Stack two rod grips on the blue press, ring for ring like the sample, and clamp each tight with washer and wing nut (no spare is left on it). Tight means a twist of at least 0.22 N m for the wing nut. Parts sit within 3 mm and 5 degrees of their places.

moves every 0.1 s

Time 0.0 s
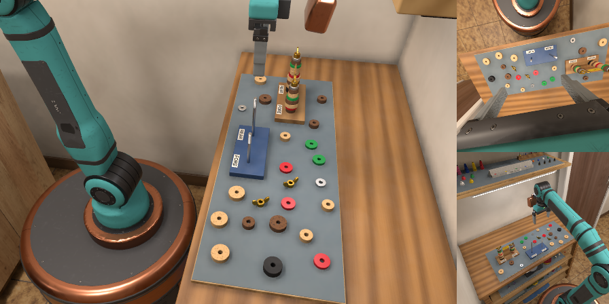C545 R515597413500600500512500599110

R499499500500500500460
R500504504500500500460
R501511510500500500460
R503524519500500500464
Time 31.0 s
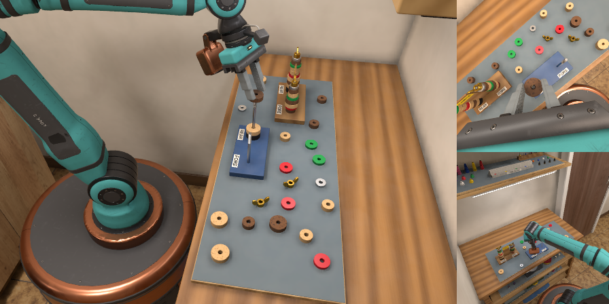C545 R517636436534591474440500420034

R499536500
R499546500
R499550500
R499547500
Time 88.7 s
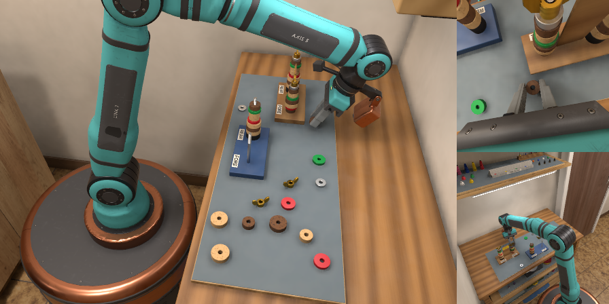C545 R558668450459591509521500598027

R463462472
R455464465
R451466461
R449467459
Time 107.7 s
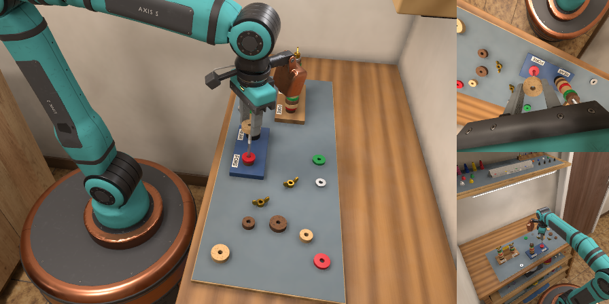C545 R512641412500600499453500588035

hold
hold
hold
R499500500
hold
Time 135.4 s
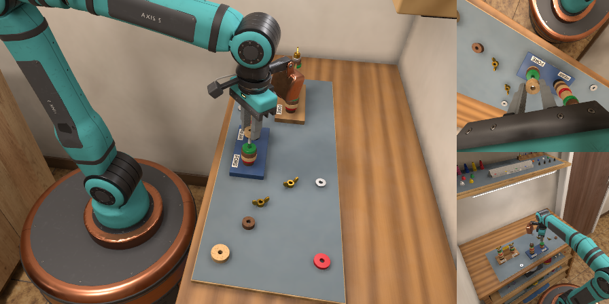C545 R512646412500600500446500584026

R499500500
hold
hold
R499506500
R499514501
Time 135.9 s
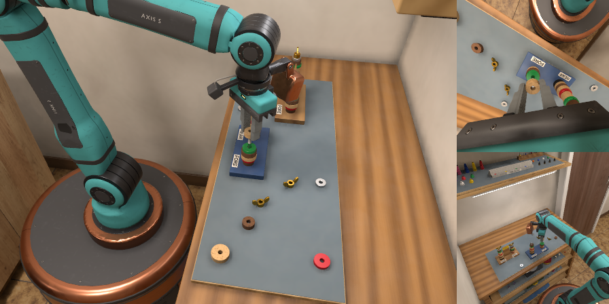C545 R512647412500600500446500584026

R499522501
R499525501
R499522500
R499515500
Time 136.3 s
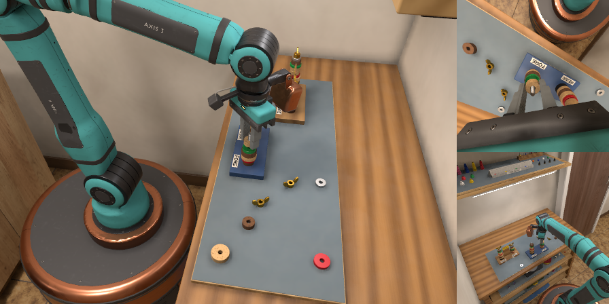C545 R512654412500600500446500584026

R499509500
R499504500500500500515
R499502500500500500512
hold
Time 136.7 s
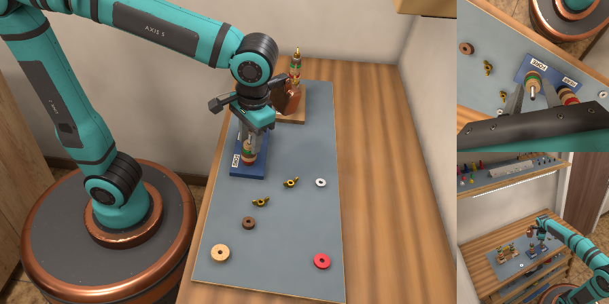C545 R512656412500600500446500584038

hold
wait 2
R499489500
R499478499
R499461495
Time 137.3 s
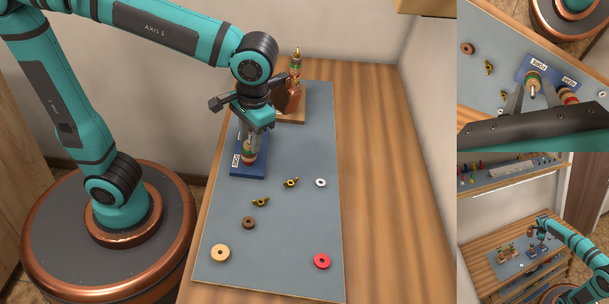C545 R512654412500600500446500584038

R499452488
R498457472
R498471455500500500505
R497494442
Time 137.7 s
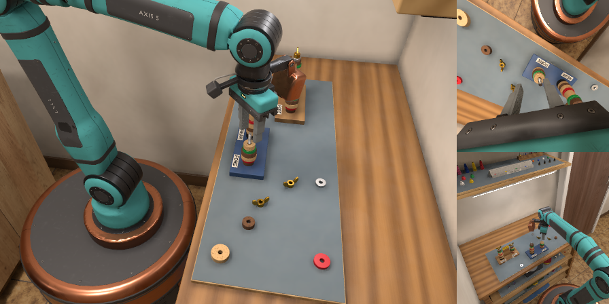C545 R512641405500600500446500584043

R497513436500500500497
R496527435
R496534436
R496538438
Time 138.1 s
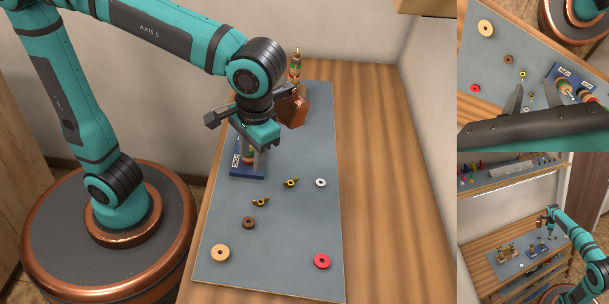C545 R511647386500600501446499584040

R496539442
R496540453
R497539467
R498534481
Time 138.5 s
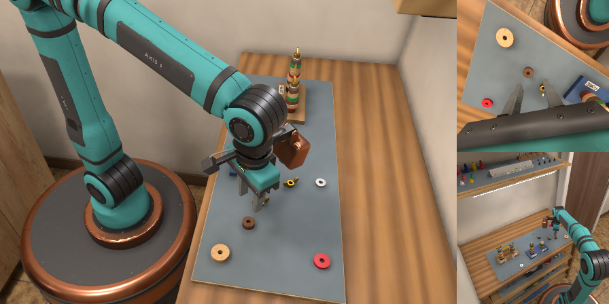C545 R510659370500600501446499584040

R498527492
R499516498
hold
hold
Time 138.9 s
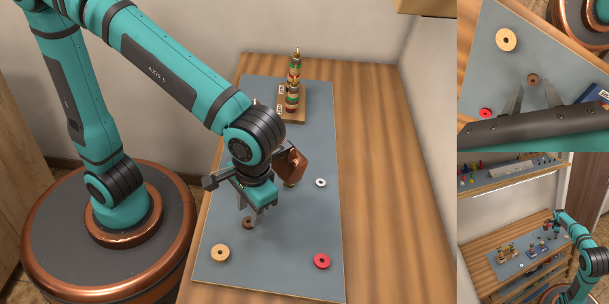C545 R510666368500600501446499584040

hold
hold
R499507500
R499515500
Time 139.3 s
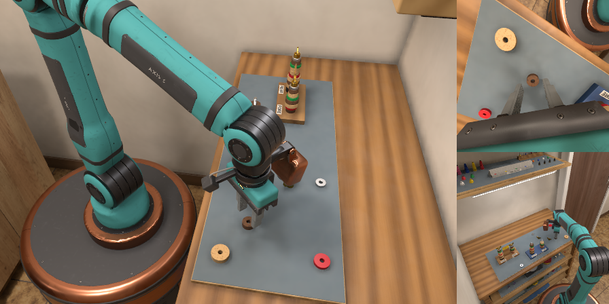C545 R510667368500600500446500584040

R499520500
R499519501
R499514501
R499508501
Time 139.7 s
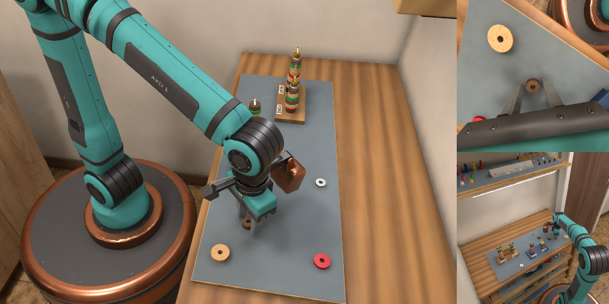C545 R510673368500600500446500584040

hold
hold
R500500500499500500479
hold
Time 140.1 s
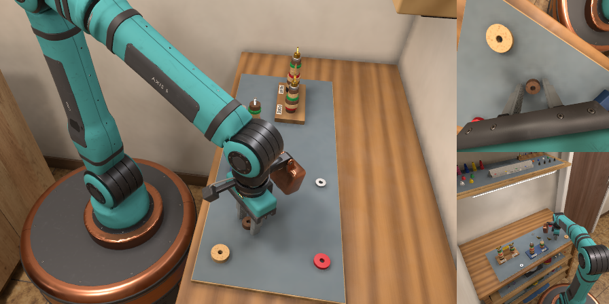C545 R510673368500600500446500584028

hold
R499499501
hold
hold
R499498501500500500490
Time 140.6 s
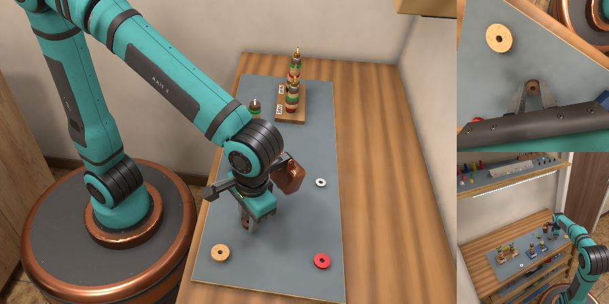C545 R510674368500600500446500584027

R499497501
R500489504
R500480509
R500469523
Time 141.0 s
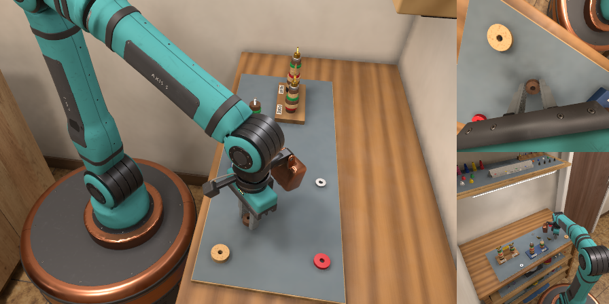C545 R510670369500600500446500584027

R500461538
R501456551
R501453558
R501452561
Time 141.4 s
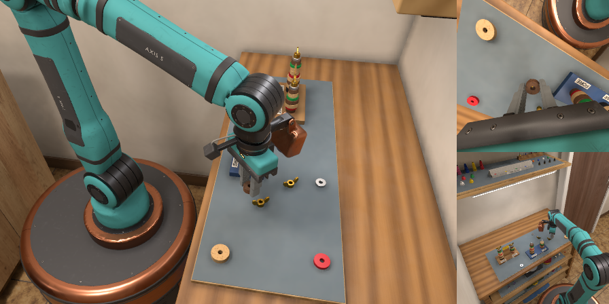C545 R511658384500600499446501584026

R501452561
R501452561
R501454560
R501466554
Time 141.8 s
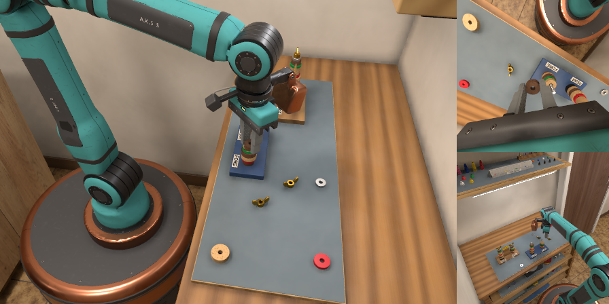C545 R511643402500600499446501584026

R501481545
R500498530
R500508517
R500510507
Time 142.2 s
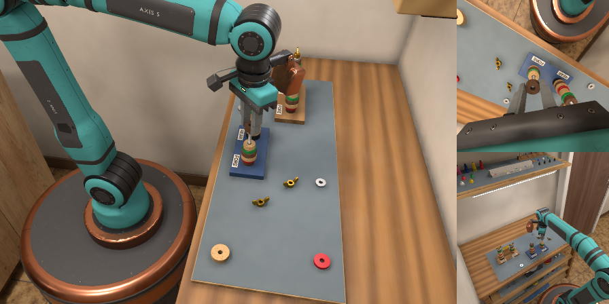C545 R512642412500600499446500584026

hold
hold
hold
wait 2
R499501500
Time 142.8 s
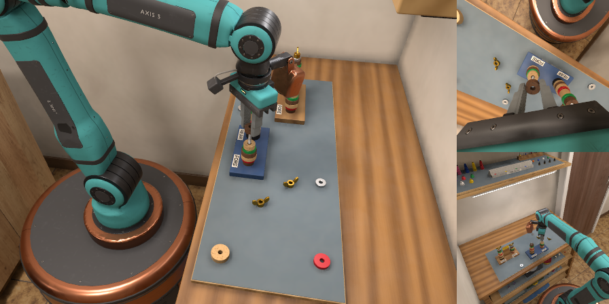C545 R512643412500600500446500584026

R498503500
R498505500
R499506500
R499506500
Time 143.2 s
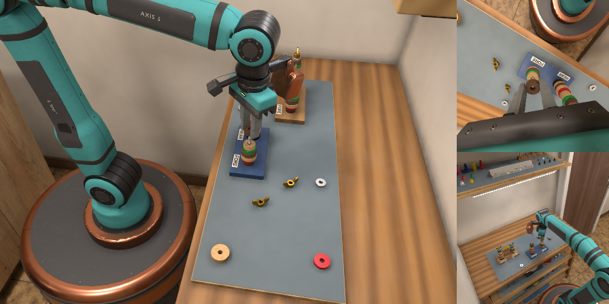C545 R512645412500600500446500584026

hold
R499502500
hold
hold
hold
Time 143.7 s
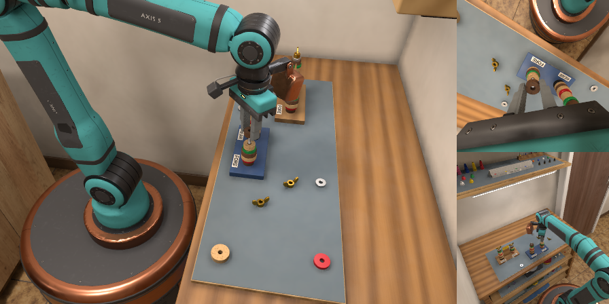C545 R512646412500600500446500584026

R499508500
R499516500
R499519500
R499517500
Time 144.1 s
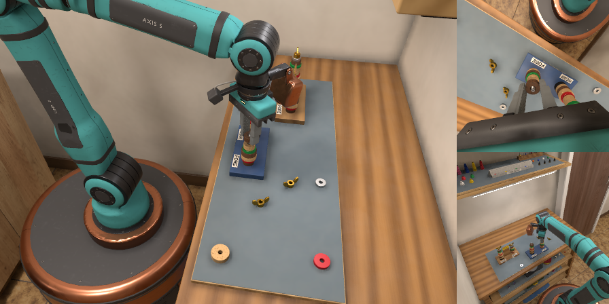C545 R512650412500600500446500584026

R499511500
R499506501500500499514
R499503501500500499511
hold
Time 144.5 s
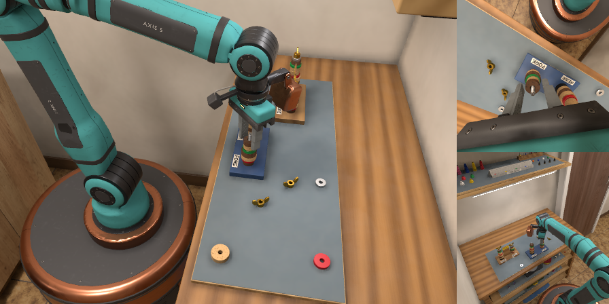C545 R512653412500600500446500584037

hold
hold
hold
R499489500
R499477501500499500500
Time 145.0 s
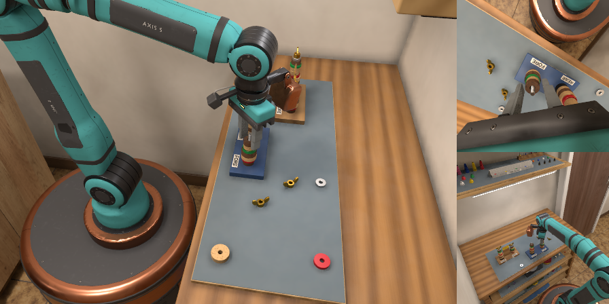C545 R512652412500600500446500584037

R499460505500497500500
R499449513500494500500
R498447528500491500500
R498452544500489500500
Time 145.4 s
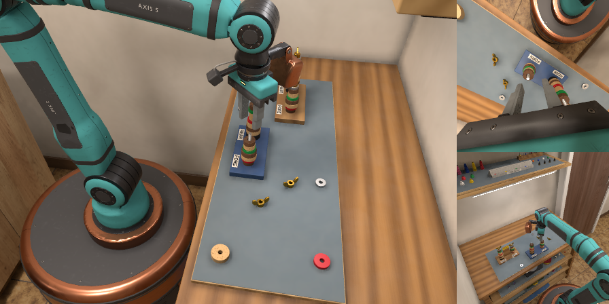C545 R512638416500600500440501580037

R497466559500488500500
R497480568501487500500
R496493573501486500500
R496504574501485501500
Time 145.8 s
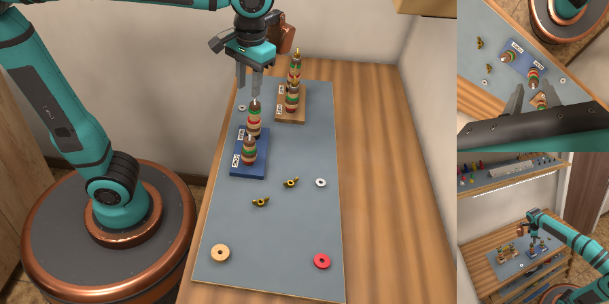C545 R511631436501600499430501571037

R496513573501484500500
R496522571501485500500
R497533566501485500500
R496543559501486500500
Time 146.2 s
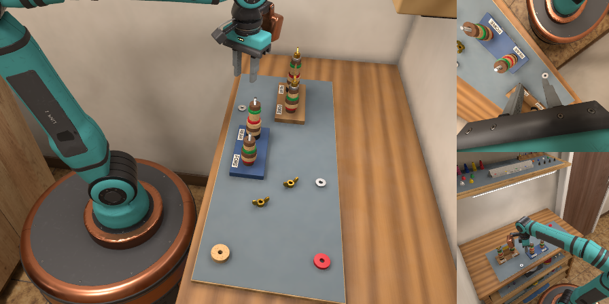C545 R510638457500600499419501559037

R497554548501486500500
R497560536501488500500
R498560523501490500500
R498555514501492500500
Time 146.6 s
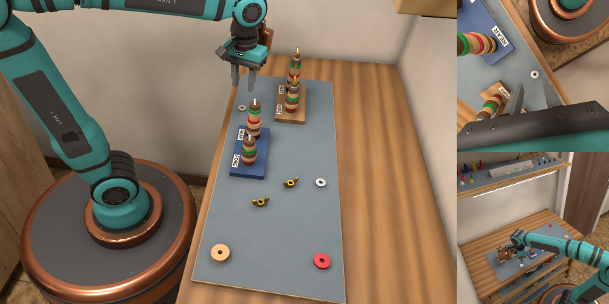C545 R510656469500600499413500548037

R499543507
R499531503
R499517501
R499508500
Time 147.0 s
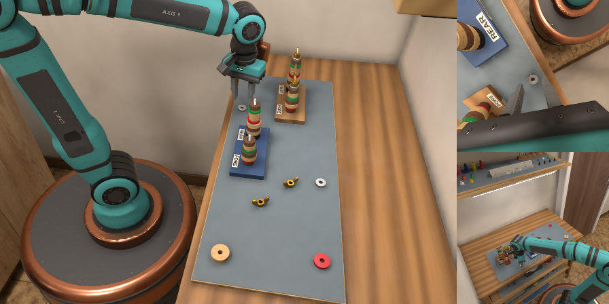C545 R510665470500600500411500546037

hold
hold
hold
hold
R499507500
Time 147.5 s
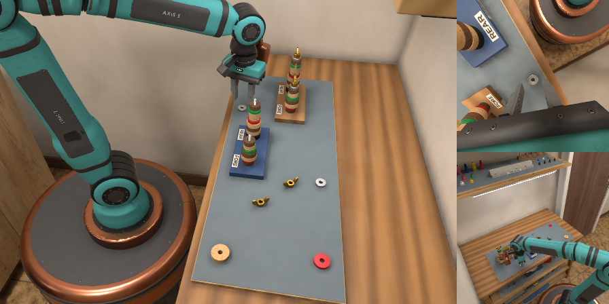C545 R510666470500600500411500546037

R499515500
R499520500
R499520500
R499514500
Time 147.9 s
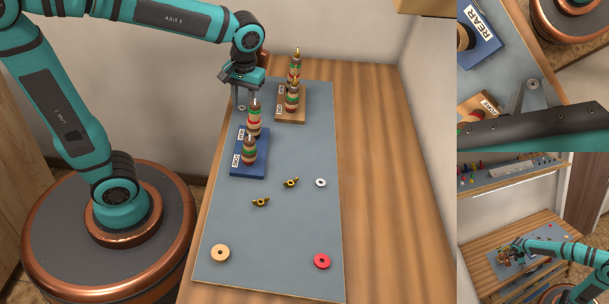C545 R510672470500600500411500546037

hold
R499504500
hold
hold
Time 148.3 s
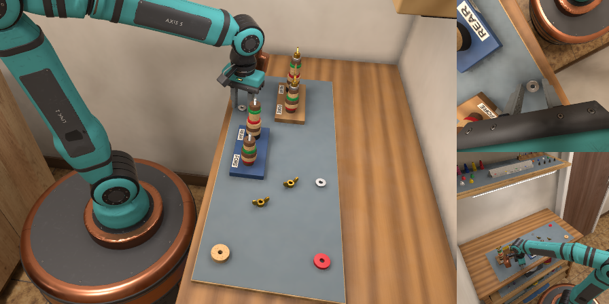C545 R510673470500600500411500546037

R499499499500500500478
hold
hold
hold
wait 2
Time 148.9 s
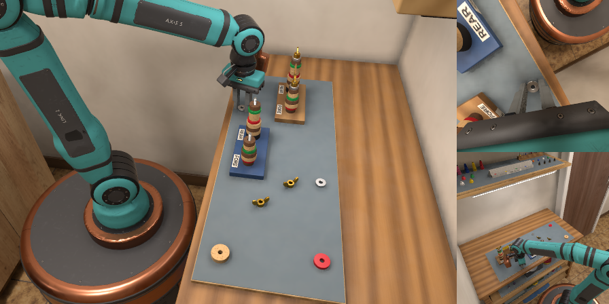C545 R510673470500600500411500546024

R500490500
R500479500
R499463500
R499451499
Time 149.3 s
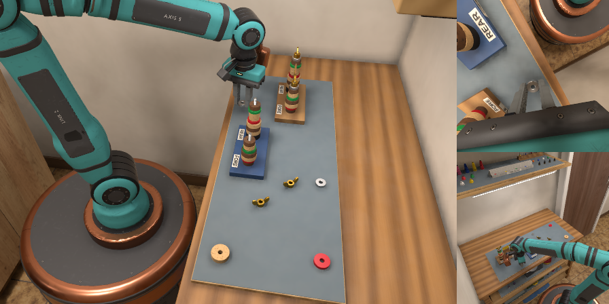C545 R510667470500600500411500546024

R500442493500503500500
R502438485500506500500
R504441472500509500500
R507446460500510500500
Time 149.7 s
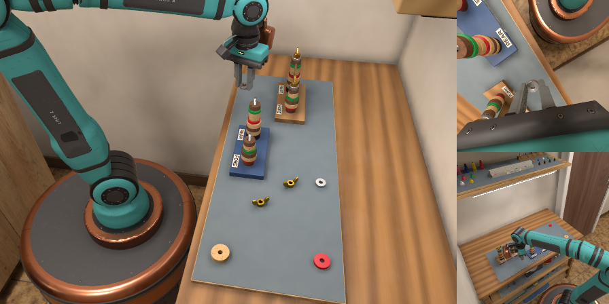C545 R511649465500600500414500551024

R508453451500511500500
R509457445499512500500
R509461443499512500500
R509466444499511500500
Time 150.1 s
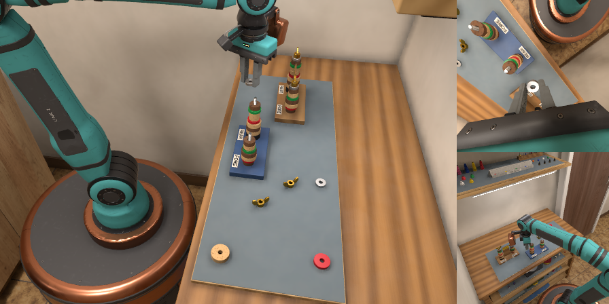C545 R514636449500600501421500561024

R508479452499509500500
R507494462499507500500
R504507476
R501512487
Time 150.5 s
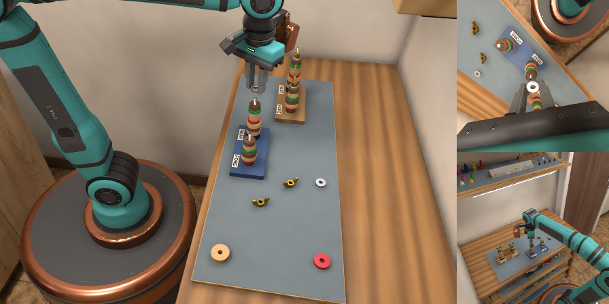C545 R516634437500600501425500567024

R500510495
hold
hold
R499500500
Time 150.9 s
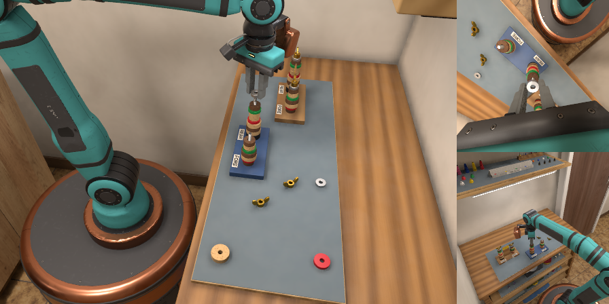C545 R516636437500600500426500567024

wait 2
R499500500
R499501500
R499503500
R499505500
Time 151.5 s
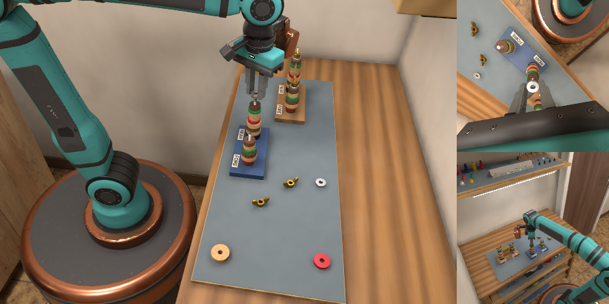C545 R516637437500600500426500567024

R499506500
R499507500
R499507500
R499508500
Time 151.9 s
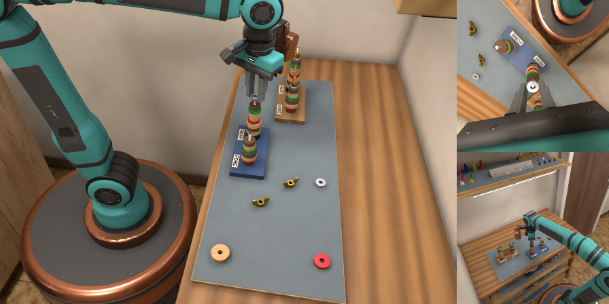C545 R516639437500600500426500567024

R499508500
R499507500
R499507500
R499505500
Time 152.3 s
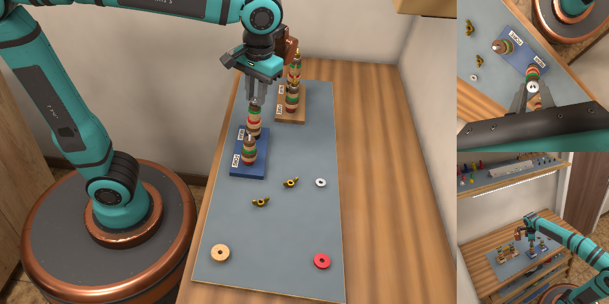C545 R516641436500600500426500567024

hold
hold
hold
R499499500500500500515
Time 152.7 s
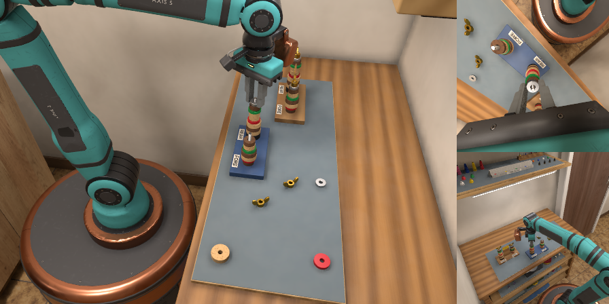C545 R516642436500600500426500567024

R499499500500500500511
hold
hold
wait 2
R499490500
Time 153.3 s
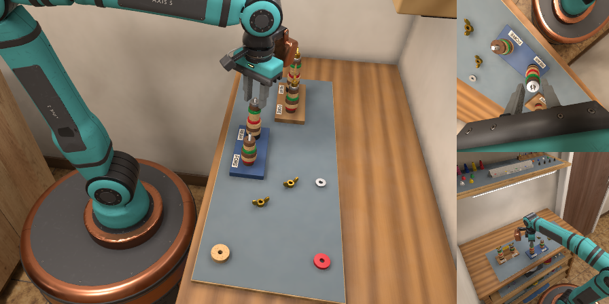C545 R516642436500600500426500567035

R500480498500501500500
R505470489500502500500
R510468478500503500500
R517485465500504500500
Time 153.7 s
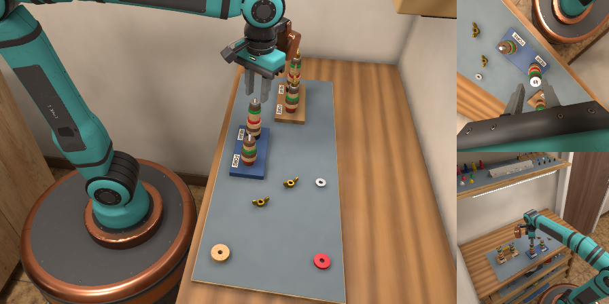C545 R517636434500600500427500568035

R522506455500505500500
R525527450499506500500
R526538449499507500500
R525544449499507500500
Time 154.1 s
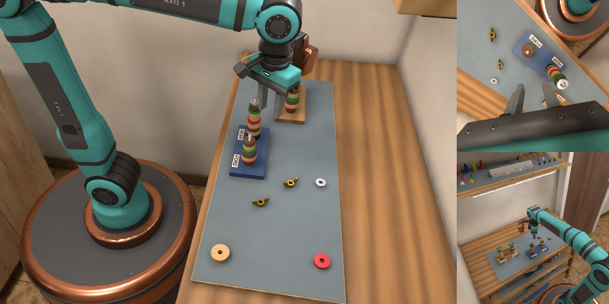C545 R524640420500600500431499572035

R524545449499507500500
R524545450499506499500
R523544452499506499500
R520541459
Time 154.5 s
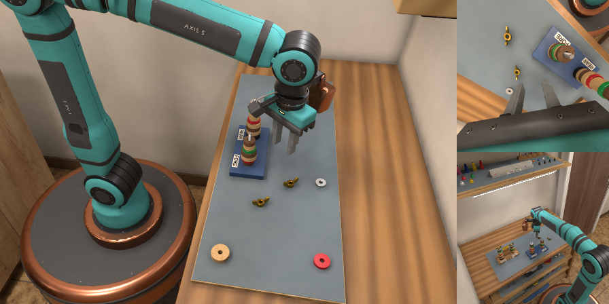C545 R532654405500600500436500577035

R516536467500504500500
R510529479
R505522489
R501514496
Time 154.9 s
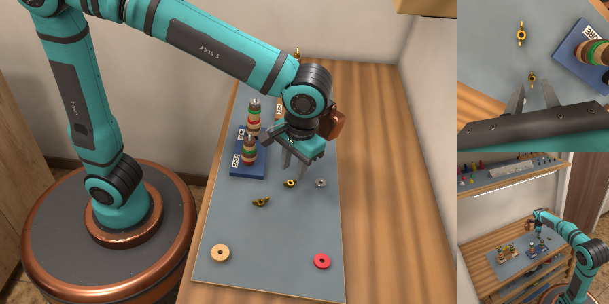C545 R537664396500600501439499579035

hold
hold
hold
hold
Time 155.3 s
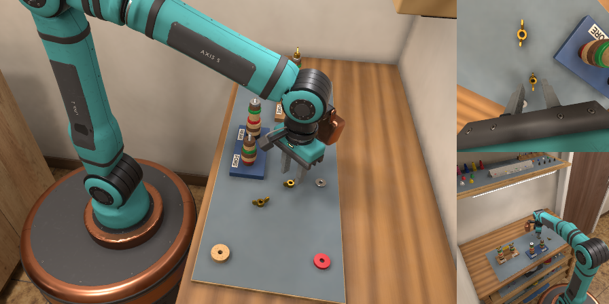C545 R537666396500600500439499579035

hold
R499507500
R499515501
R499520501
R500519501
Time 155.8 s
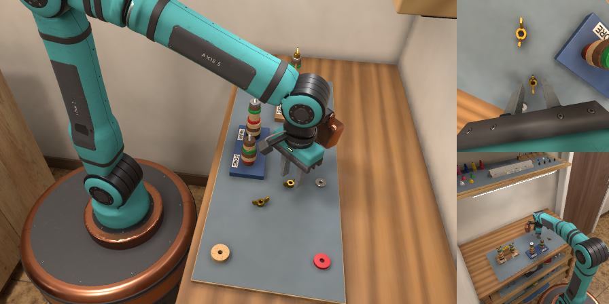C545 R536670396500600500439499579035

R500513500
R499508500
hold
hold
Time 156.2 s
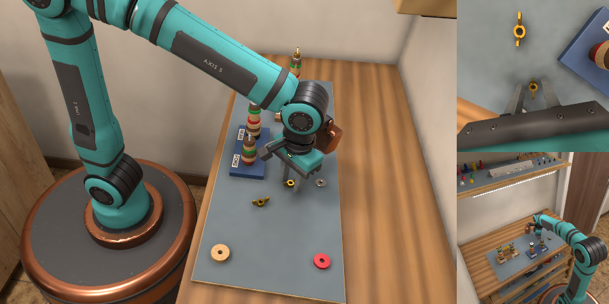C545 R537673396500600500439499579035

hold
R500499500500500499472
hold
hold
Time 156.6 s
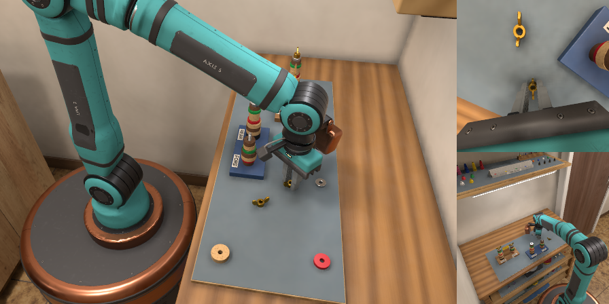C545 R537673396500600501439500579016

R499499500499500500500
R499499501
hold
hold
hold
